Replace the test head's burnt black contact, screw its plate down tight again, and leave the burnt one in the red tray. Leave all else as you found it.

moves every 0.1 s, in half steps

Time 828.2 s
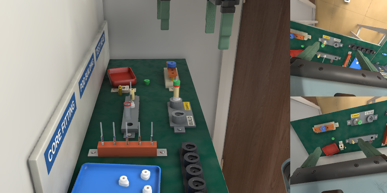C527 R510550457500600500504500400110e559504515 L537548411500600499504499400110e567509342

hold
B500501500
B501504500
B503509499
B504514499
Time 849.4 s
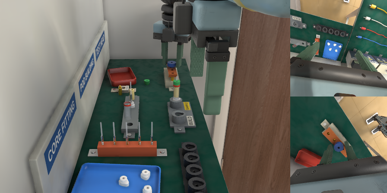C527 R519587476500600500584500446036e590520503 L519548348500600499501499400110e547509278

R502500500500566500500
hold
hold
hold
hold
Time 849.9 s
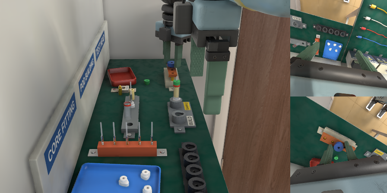C527 R520587476500600500566500425036e591521503 L519548348500600499501499400110e547509278

hold
R498502500
hold
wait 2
R500500500500454500487
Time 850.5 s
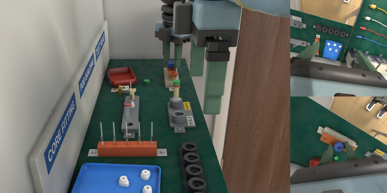C527 R519587476500600500566500425036e590521503 L519548348500600499501499400110e547509278

R500500500500408500500e498490502
R500498500500392500500
R500498500500390500500
R500498500500388500494
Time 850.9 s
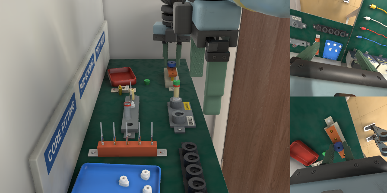C527 R519587476500600500599500489027e590519503 L519548348500600499501499400110e547509278

R500498500500390500500
R500498500500390500500
R500498500500388500500
R502498500500388500500
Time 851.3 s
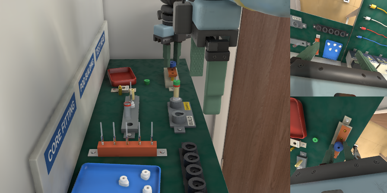C527 R519587476500600500575500566027e590519503 L519548348500600499501499400110e547509278

R502498500500390500500e498490502
R502498500500390500500
R502498502500388500500
R502498502500388500500
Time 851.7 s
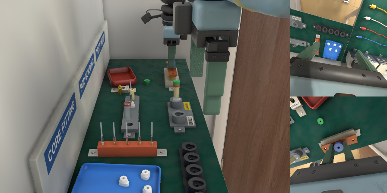C527 R519587476500600500502500600027e589518503 L518548348500600499501499400110e547509278

R502498502500390500500
R502498502500388500500
R502498502500388500500
R502498502500390500500
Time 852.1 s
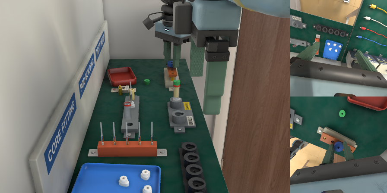C527 R519587476500600500428500569027e590517503 L518548348500600499501499400110e547509278

R500498502500390500500e496490500
R500498502500390500500
R500498502500390500500
R500498502500390500500
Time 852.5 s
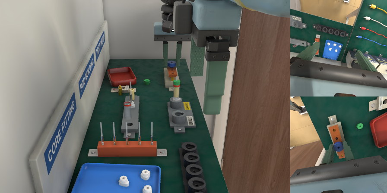C527 R519587476500600500400500494027e589516503 L519548348500600499501499400110e547509278

R500498502500388500500
R500498502500388500500
R500498502500388500500
R500498502500390500500
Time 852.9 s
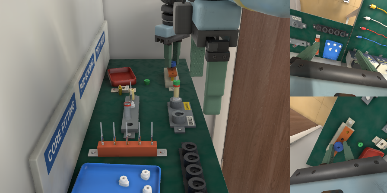C527 R519587476500600500437500422027e589516503 L519548348500600499501499400110e547509278

R500498502500390500500
R500498502500390502500e498490502
R500498502500396502500
R500498502500434500500
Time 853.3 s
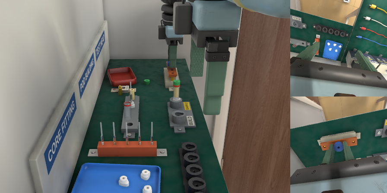C527 R519587476500600500513500401027e589515504 L519548348500600499501499400110e547509278

hold
hold
hold
R500498502500546500510
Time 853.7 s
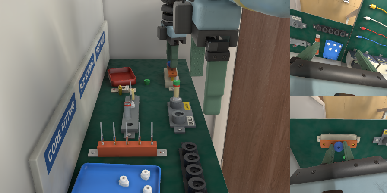C527 R519587476500600500523500403027e589515504 L519548348500600499501499400110e547509278

R500498502500594500509
R500500500500612500500
R500500498500612500500
R500500498500612500500
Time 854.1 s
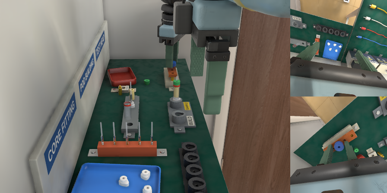C527 R519587476500600500450500413036e589516504 L519548348500600499501499400110e547509278

R500500500500612500500
R500502500500610500500e500498500
R500500500500612500500
R500498500500612500500
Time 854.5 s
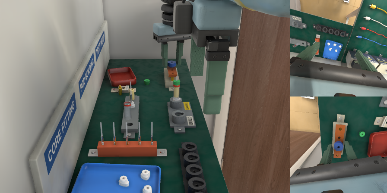C527 R519587476500600500402500479036e589516503 L519548348500600499501499400110e547509278

R500502500500610500500
R500500500500610500500
R500500500500612500500
R500500500500612500500
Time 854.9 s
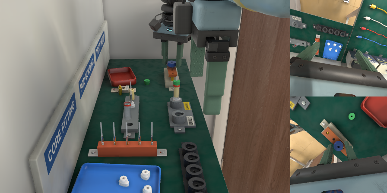C527 R519587476500600500418500558036e589517503 L519548348500600499501499400110e547509278

R500500500500612500500e500498500
R500500500500612500500
R500498500500612500500
R500502498500610500500
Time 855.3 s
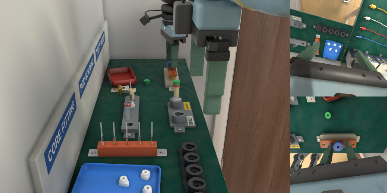C527 R519587476500600500488500599036e590517503 L519548348500600499501499400110e547509278

R500500498500610500500
R500500500500612500500
R500500500500612500500
R500500500500612500500e500498500
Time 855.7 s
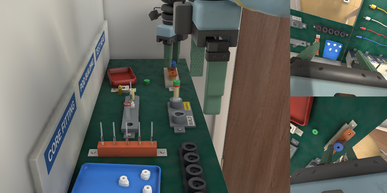C527 R519587476500600500565500576036e590519503 L519548348500600499501499400110e547509278

R500500500500612500500
R500498502500610500500
R502502500500610498500
R500500500500612500500
